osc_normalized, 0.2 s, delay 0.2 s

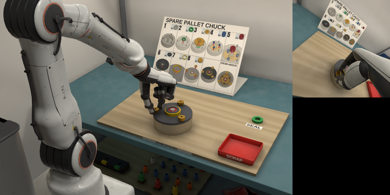R 522 18 93, 0 0 -100, 97 -22 0, 8, tips 22 46 176, 22 87 178, 9 64 89, -14 61 79, -31 59 72. Base. Camera -450 -595 776, 72 49 -49, 53 -85 -6

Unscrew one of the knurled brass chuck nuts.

[-0.002, -0.001, 0.003, 0.000, 0.000, 0.000, 1.00, 0.005, -0.028, 0.010, 0.003, 0.017, 0.003, 0.000, 0.000, 0.000, 0.002, 0.002, 0.006, 0.000, 0.000, 0.000, 0.000, 0.000, 0.000]
